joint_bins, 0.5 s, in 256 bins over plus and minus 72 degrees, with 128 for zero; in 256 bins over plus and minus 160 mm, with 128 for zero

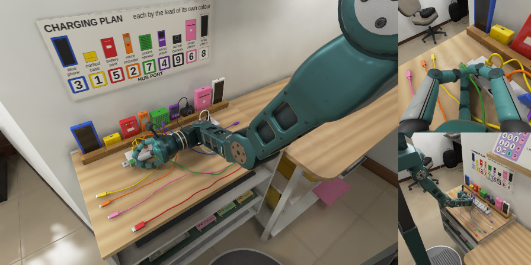R joints 4 18 50 88 -92 24, 513 195 45, 45 75 -49, 51 -67 -54, 5, tips 0 -3 145, 13 8 151, -12 7 151. Torso joints 752. Base. Camera 10 283 592, 61 -42 -67, -55 -83 1

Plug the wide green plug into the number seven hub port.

128 127 132 127 127 130 23 128 128 128 127 129 127 128 128 127 128 128 128 128
